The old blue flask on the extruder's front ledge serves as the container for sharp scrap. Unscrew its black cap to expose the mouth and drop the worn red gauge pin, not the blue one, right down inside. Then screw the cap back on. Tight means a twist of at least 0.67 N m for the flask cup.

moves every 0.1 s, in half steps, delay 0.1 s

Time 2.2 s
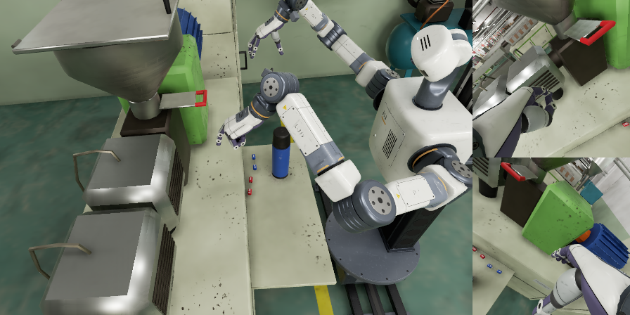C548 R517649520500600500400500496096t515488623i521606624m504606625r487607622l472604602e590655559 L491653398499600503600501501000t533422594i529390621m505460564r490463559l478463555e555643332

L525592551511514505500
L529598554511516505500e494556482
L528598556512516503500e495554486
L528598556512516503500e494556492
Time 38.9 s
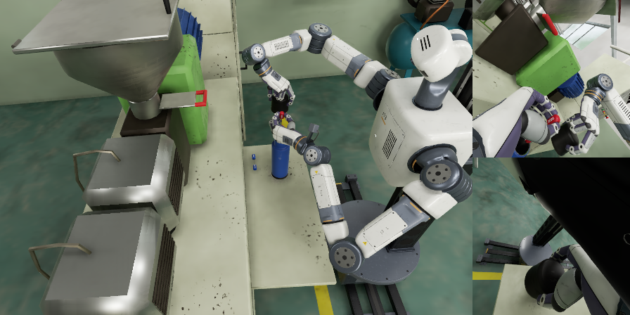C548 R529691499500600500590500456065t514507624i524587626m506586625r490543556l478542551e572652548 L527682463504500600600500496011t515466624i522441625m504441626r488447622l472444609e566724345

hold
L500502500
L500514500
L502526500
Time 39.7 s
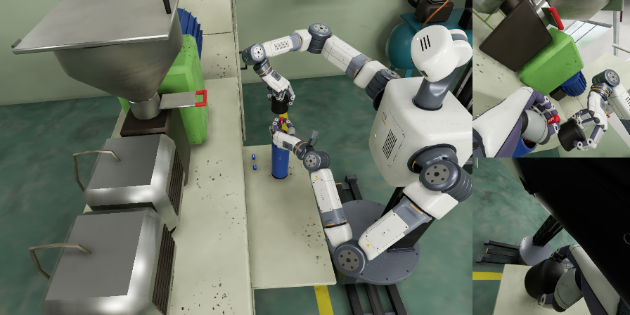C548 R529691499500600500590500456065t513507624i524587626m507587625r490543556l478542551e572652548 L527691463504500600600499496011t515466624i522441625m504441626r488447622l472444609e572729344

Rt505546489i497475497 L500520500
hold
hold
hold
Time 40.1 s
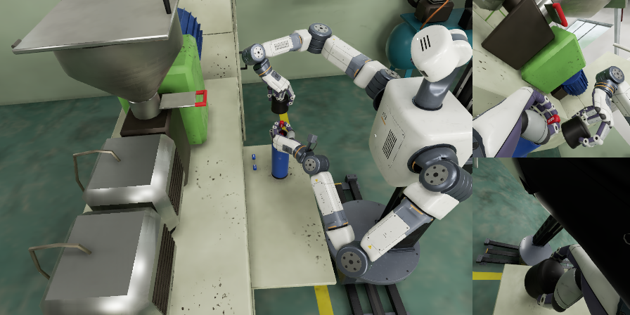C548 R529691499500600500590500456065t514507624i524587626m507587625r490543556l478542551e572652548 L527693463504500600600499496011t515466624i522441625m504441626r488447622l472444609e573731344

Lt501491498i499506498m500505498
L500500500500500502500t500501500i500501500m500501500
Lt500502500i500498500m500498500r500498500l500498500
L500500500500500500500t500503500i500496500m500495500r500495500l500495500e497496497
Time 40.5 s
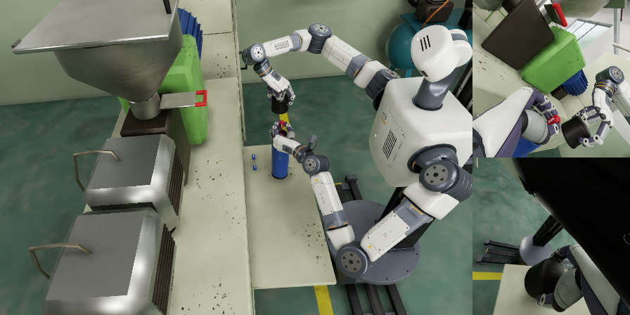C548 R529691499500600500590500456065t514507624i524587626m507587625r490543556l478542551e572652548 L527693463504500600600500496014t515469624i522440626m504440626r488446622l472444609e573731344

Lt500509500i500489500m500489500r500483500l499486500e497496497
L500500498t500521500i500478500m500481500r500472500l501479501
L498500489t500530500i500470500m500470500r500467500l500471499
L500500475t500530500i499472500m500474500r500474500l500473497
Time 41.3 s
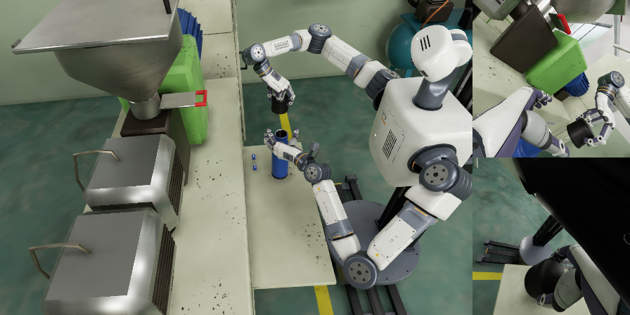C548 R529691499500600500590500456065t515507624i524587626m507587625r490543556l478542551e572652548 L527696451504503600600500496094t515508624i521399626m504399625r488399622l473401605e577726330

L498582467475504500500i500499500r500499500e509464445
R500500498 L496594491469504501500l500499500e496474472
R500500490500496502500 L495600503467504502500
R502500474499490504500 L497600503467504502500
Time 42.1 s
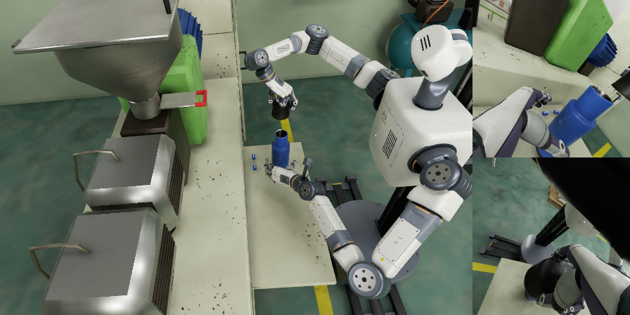C548 R530691485492600498596507473065t516507625i524587626m507586625r490543556l478542551e567650543 L526735449509543590599500490095t515508624i521398625m504399625r488398621l472399604e574720326

R506500411498466516500e461480454 L506536569490500500500e477526564
R506500421499470514500e463486455 L506516561
R504500437498476510500e473488465 L506504546
R503500460499484506500 L504500534
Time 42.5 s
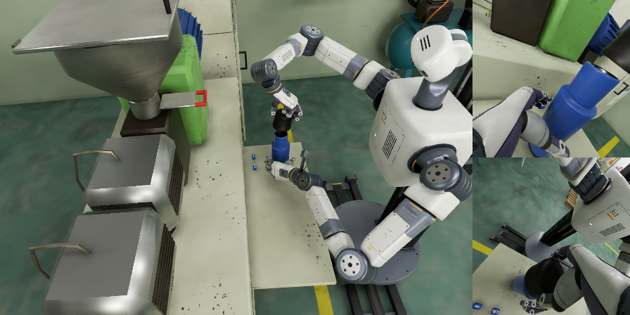C548 R530691469483598495599516494065t516507625i524587626m507586625r490543556l478542551e559646534 L527740462509547588599500490095t515508624i521398625m504399625r488398621l472399604e570724337

R502500482499492504500 L502500517
R501500494
L500500500
R500500500498500500500
hold
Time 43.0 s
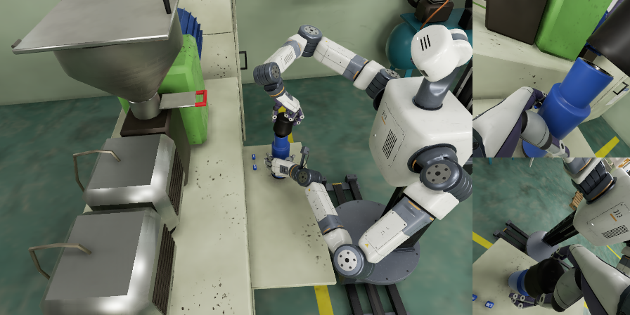C548 R531691466482598494598518498065t516507625i524587626m507586625r490543556l478542551e558646532 L528740464509547588599500490095t515508624i521398625m504399625r488398621l472399604e570725339

hold
R500508498 L500500498
R499516494 L499500496
R499518494
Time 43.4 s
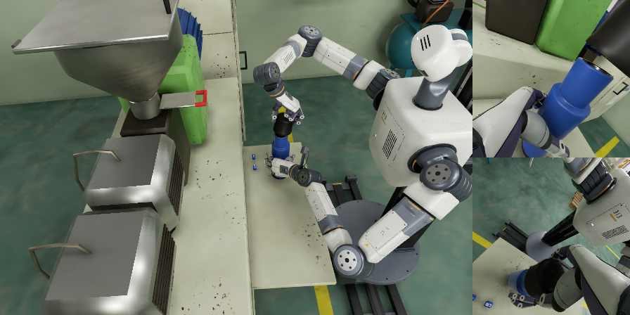C548 R531692466482598493598518498065t516507625i524587626m507586625r490543556l478542551e558647532 L528740464509547588599500490095t515508624i521398625m504399625r488398621l472399604e570725339

R497516495
R495510497
R490508498503500497500
R487506495505500489500
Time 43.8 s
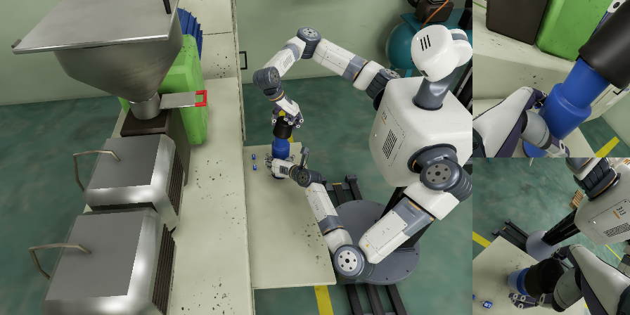C548 R530695465482598493598518498065t516507625i524587626m507586625r490543556l478542551e557648531 L527740463509547588599500490095t515508624i521398625m504399625r488398621l472399604e570725339

R485508492506500481500
R487508495509500478500
R488510497509500478500
R494512499
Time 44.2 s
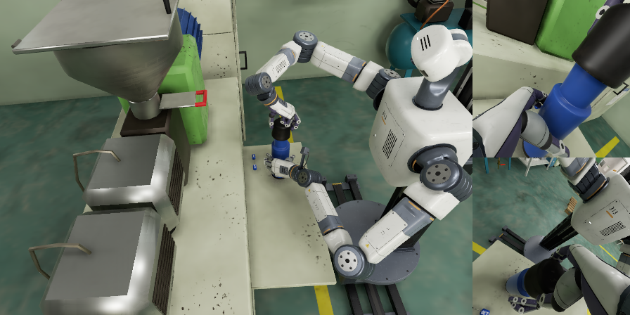C548 R528697464495600498600504498065t516507625i524587626m507586625r490543556l478542551e552650525 L527740463509547588599500490095t515508624i521398625m504399625r488398621l472399604e570725339

R500516500503500495500e496502493
R504522501e500502500
R502528500500500500500e500508502
R500532500
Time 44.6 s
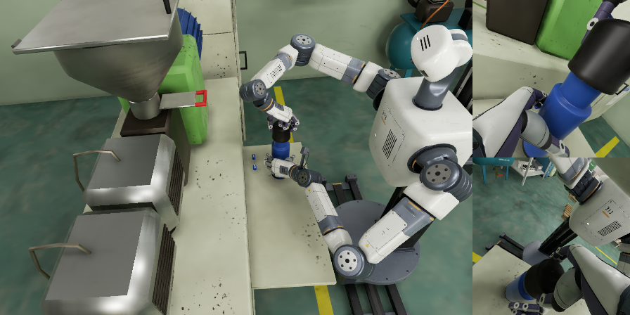C548 R528701464500600500600500499065t516507624i524587626m507586625r490543556l478542551e551651524 L527740463509547588599500490095t515508624i521398625m504399625r488398621l472399604e570725339

R498532500t502546489m499476494
R500528500
R500522500
R500512500
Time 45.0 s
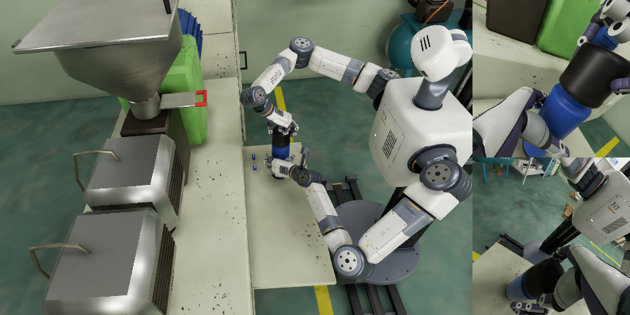C548 R527707464500600500600500498065t515507625i523587626m506586625r490543556l478542551e550654524 L527740463509547588599500490095t515508624i521398625m504399625r488398621l472399604e570725339

hold
hold
Lt500495500i500504500m500505500r500505500l500502501
hold
Li500504500m500505500r500505500l500502501
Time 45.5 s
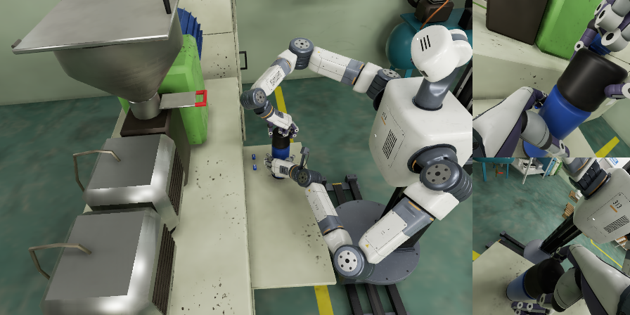C548 R527708464500600500600500498065t515507625i523587625m506586625r490543556l478542551e550654524 L527740463509547588599500490089t515505625i521401626m504401625r488401622l472400605e570725339

Lt500496500i500504500m500505500r500505500
Lt500495500i500504500m500505500r500505500l500501501
Li500504500m500505500r500505500l500498499
Lt500496500i500503500m500505500r500505500
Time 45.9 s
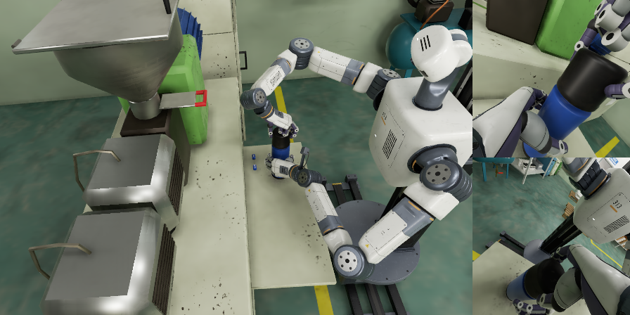C548 R527708464500600500600500498065t515507625i523587626m506586625r490543556l478542551e550654524 L527740463509547588599500490078t515499625i521406626m504407625r488407621l472401605e570725339

Lt500496500i500503500m500505500r500505500
Lt500496500i500504500m500505500r500505500
Lt500496500m499500500r500505500
Lt500501500i500504500m500499500r500505500
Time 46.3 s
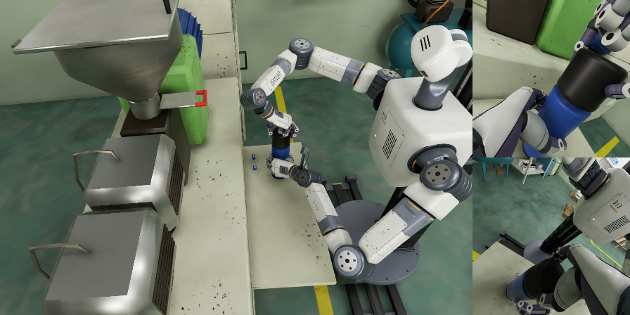C548 R528708464500600500600500498065t515507625i523587625m506586625r490543556l478542551e550654524 L527740463509547588599500490071t515496624i521410626m504411625r488413621l472400605e570725339

Lt500491500i500503500m500502500r500501500l500501500
Lt501473498i499512500m500508499r500503500l500502501
Lt502456492i499520499m500513498r500505500l500503501
R500500500500508500500 Lt503453489i499523498m500513498r500507500l500503502
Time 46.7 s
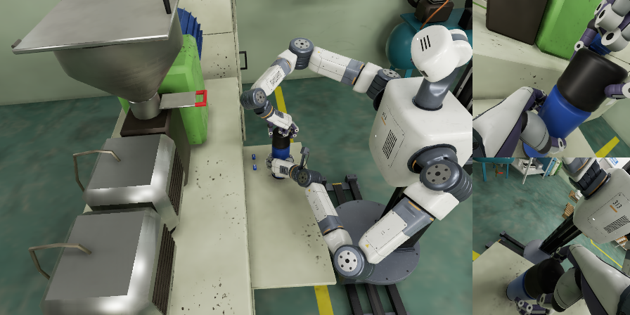C548 R527708464500600500600500498065t515507625i523587626m506586625r490543556l478542551e550654524 L527740463509547588599500490067t515494624i521411626m504412625r488413621l473404606e570725339

R501502502500520500500 Lt503453489i500525498m501515498l500503501
R501502502500538500500e516498526 Li500526497l500503501
R501502502500558500500 Lt503454488l500507502
R500502502500580500500 Li499526497m500516497l500507502
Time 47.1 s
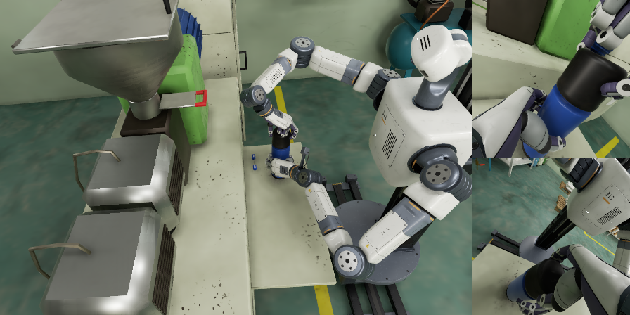C548 R528708464500600500597500474065t515507624i523587626m506586625r490543556l478542551e553654529 L527740463509547588599500490067t515493625i522411626m504412625r487413622l473409608e570725339

R500504502500600500500e552502568
R502504500498610500500
R502502500498614501500e573496574
R502504500500612502500
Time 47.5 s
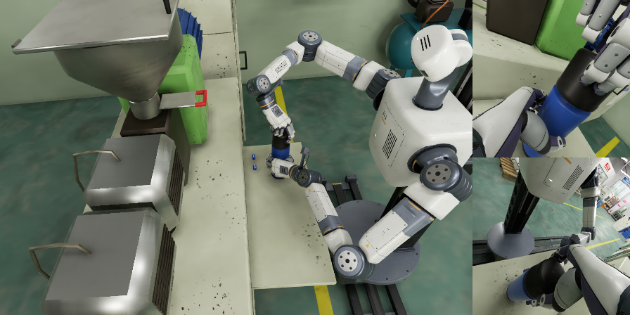C548 R527708464500600500554501416065t514507624i523587625m506586625r490543556l478542551e565654543 L527740463509547588599500490066t515493624i521411626m504412625r488413622l473414610e570725339

R502504500500612500500
R502504500498608500500e571488549 L500502500
R502502500498598500500
R502502500498590501500e550466522
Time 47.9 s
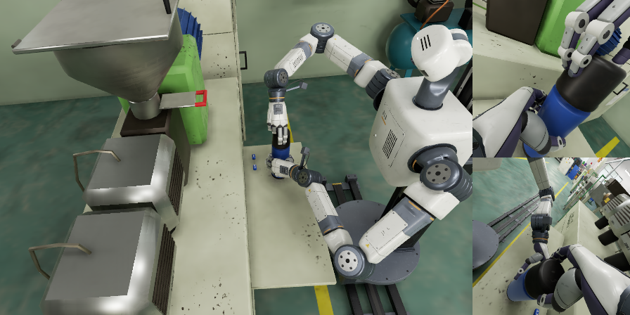C548 R527708465500600501483501402065t514507624i523587625m506586625r490543556l478542551e579652553 L528740463509547588599500490066t515493624i521411626m504412625r487413622l473414610e570725339

R500502498500584502500
R502502499500580500500
R500502498500578500500e506492501
R500502500500580500500
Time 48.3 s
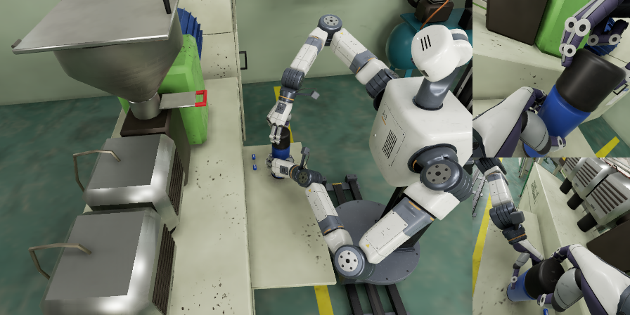C548 R528708465500600500432500426065t514507624i523587625m506586625r490543556l478542551e583647554 L528740463509547588599500490066t515493624i521411626m504412625r487413622l473414610e570725339

R500502500500584502500
R500502498500588502500
R500502498500596500500e444460448
R499502498500604500500
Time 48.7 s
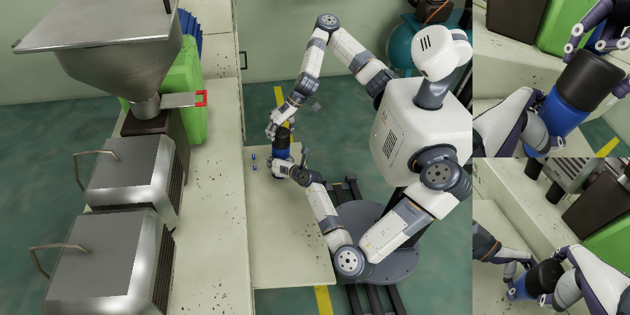C548 R528708465500600500402500479065t514507624i523587625m506586625r490543556l478542551e577642548 L528740463509547588599500490066t515493624i521411626m504412625r487413622l473414610e570725339

R499502498500610500500e419446405
R499502498500612500500
R500502498502614500500e426464393
R500502498502610500500
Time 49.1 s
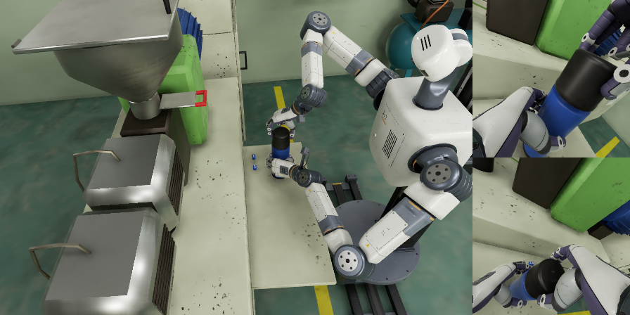C548 R528708465500600499416501554065t514507624i523587625m506586625r490543556l478542551e562633529 L528740463509547588599500490066t516493624i521411626m504412625r487414622l473414610e570725339

R500502498502598500500e452488417
R498502500502576499500
R500502500500544498500
hold
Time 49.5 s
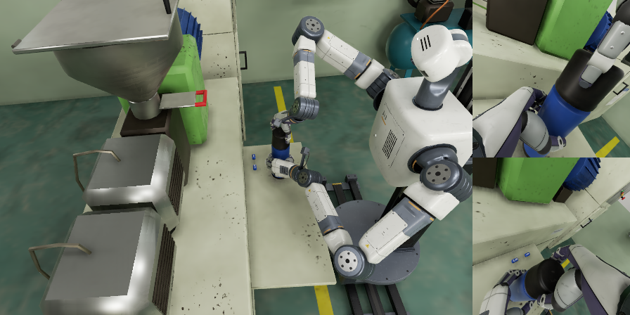C548 R528708464500600500455500589065t514507624i523587625m506586625r490543556l478542551e555632517 L528740463509547588599500490066t516493624i521411626m504412625r487414622l473414610e570725339

R500502500500502500500
hold
Rt503542492i498478498m500478495
Rt501520499i499490500m500490499
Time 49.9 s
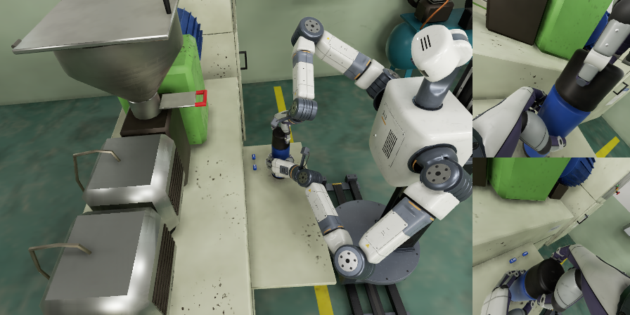C548 R528708464500600500456500590065t514507624i523587625m506586625r490543556l478542551e554632517 L528740463509547588599500490066t516493624i521411626m504412625r487414622l473414610e570725339

Rt500499500i500501500m500501500
Rt500498500i500503500m500503500
Rt500496499i500505500m500504500
Rt501487499i500513500m500512500r500499502l500499501
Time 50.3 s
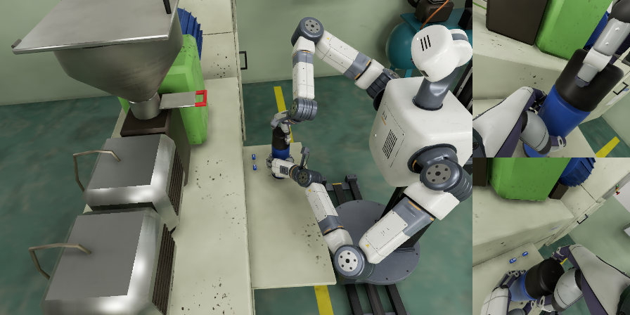C548 R528708464500600500456500590072t514503624i523590626m506589625r490543556l478542551e554632517 L528740463509547588599500490066t516493624i521411626m504412625r487414622l473414610e570725339

Rt501489499i500510500m500513500r500498506l501498505
Rt501495500i500504500m500506500r500499505l500498504
Rt500502501i500496500m500498500r500499503l501498504
R500500502500480500500r500500502l501499504
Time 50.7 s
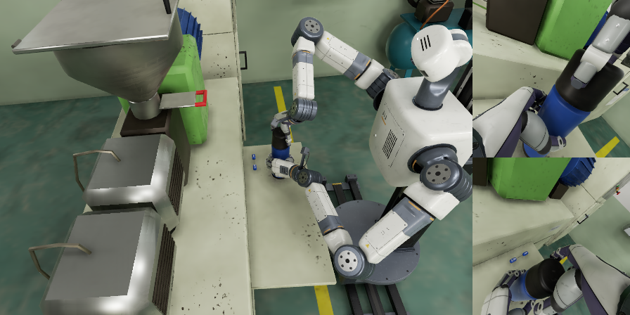C548 R528709464500600500456500590089t515494624i523598626m506599625r490541561l478540555e554632517 L528740463509547588599500490066t516493624i521411626m504412625r487414622l473414610e570725339

R500500502500454500500t500502500r500500502l501500504
R500500502500424500500r500500502e533500553 Lt501454488m500516498r501507499l500501500
R500500500500402500500t500501500r500500502l500500502
R500498500500388500500r500500502e562522597
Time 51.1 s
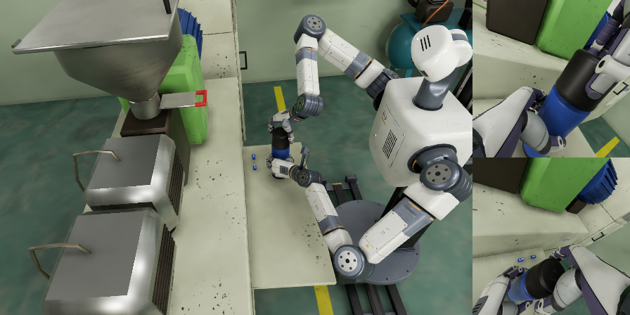C548 R528709464500600500419500559085t515497624i523596626m506597625r490541563l479539559e560633527 L528740463509547588599500490066t516493624i521411626m504412625r488414621l473415610e570725339

R500500500500386500500r500500502
R500500502500386500500e581546603
R500500500498390500500r500499501
R500500500498400501500e570544570
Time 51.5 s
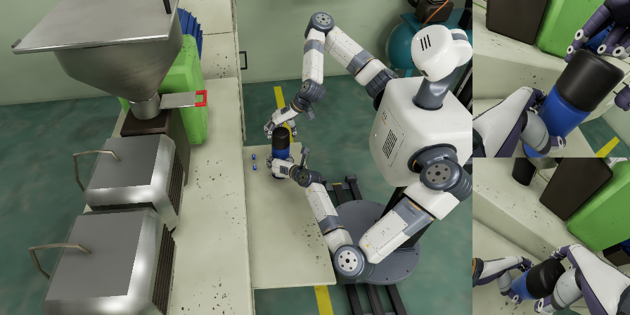C548 R528708464501600501401501483085t515497625i524596626m506597625r490541565l479539560e575641547 L528740463509547588599500490066t516493624i521411626m504412625r488414621l473415610e570725339

R498500501498410501500
R498500501498416500500
R498500501498418500500
R498500500500418500500
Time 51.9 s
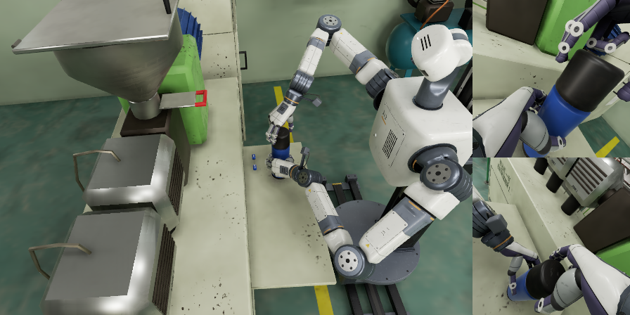C548 R528708464501600500429501430085t515497625i524596626m506597625r490540566l479539560e583648554 L528740463509547588599500490066t516493624i521411626m504412625r488414621l473415610e570725339

R498500500500420502500
R498500500500416500500
R500502500500414500500
R500502500500408500500
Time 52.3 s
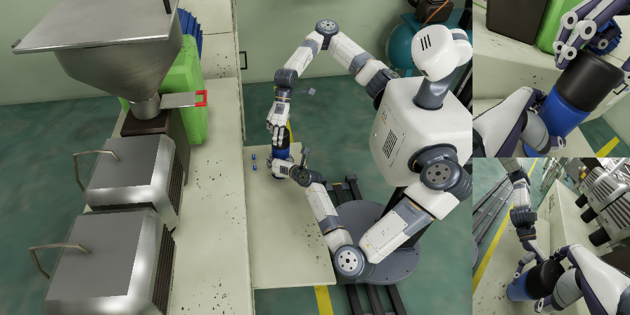C548 R528708465500600501479501402085t515497625i524596626m506597625r490540566l479539560e579652553 L528740463509547588599500490066t516493624i521411626m504412625r488414621l473415610e570725339

R500502500500398500500
R500500500500388500500e430508449 Lt500454489l500501500
R500500498500382500500
R499498498500382500500e423502427
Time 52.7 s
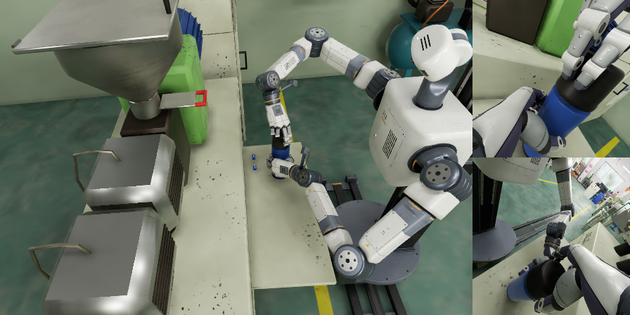C548 R528708465499600500552500414085t515497625i524596626m506597625r490540566l479539560e566655543 L528740463509547588599500490067t515493624i521411626m504412625r488414621l473416610e570725339

R498500500500384498500e428498422
R500502500502386499500
R500502500502396500500e449494429
R498500500502412500500
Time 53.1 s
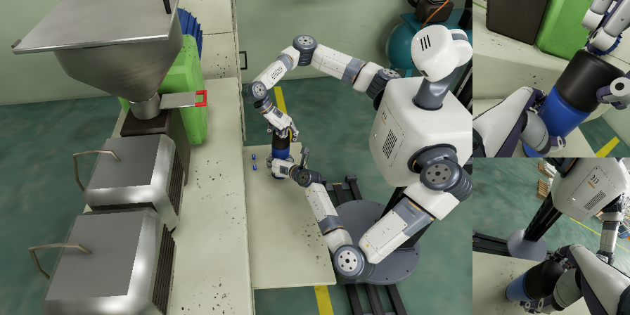C548 R528709464500600499597499476085t515497625i524596626m506597625r490540566l479539560e553655529 L527740463509547588599500490067t515493624i521411626m504412625r488413621l473416610e570725339

R498500501502450500500
R500500502502482500500
hold
hold
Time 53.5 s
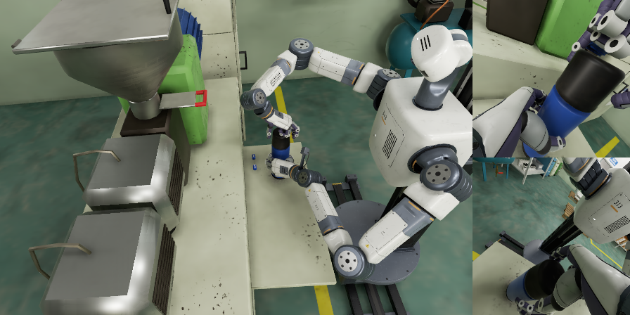C548 R528708465500600500600500499085t515497625i524596626m506597625r490540566l479539560e550655524 L528740463509547588599500490066t515493624i521411626m504412625r488413621l473416610e570725339

R500502500500502500500t500502500i500499500m500498500
Rt500504500i500496500m500495500
Rt500504500
Rt500504500i500497500m500495500
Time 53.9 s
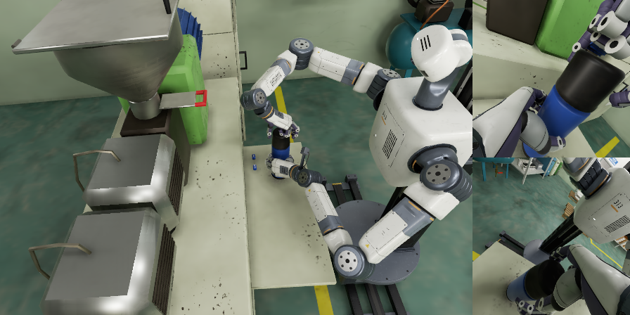C548 R528709465500600500600500498077t515501625i523593626m506593625r490540566l479539560e550655525 L528740463509547588599500490067t515493624i521411626m504412625r488413621l473416610e570725339

Rt500504500i500497500m500495500
Rt500504500i500497500m500495500
Rt500504500i500497500m500495500
R498500500500504500500t500499500i500497500m501500500
